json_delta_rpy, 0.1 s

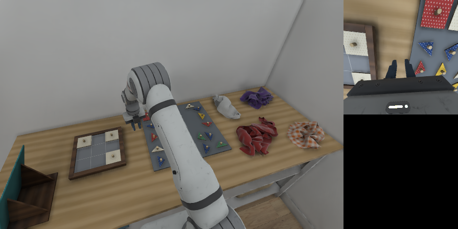R 672 134 877, 1 0 -100, 20 -98 0, 22. Base. Camera 3 126 1577, 70 -21 -68, -29 -96 0

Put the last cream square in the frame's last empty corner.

{"arm": {"position": {"x": 14.0, "y": -17.2, "z": 0.0}}}
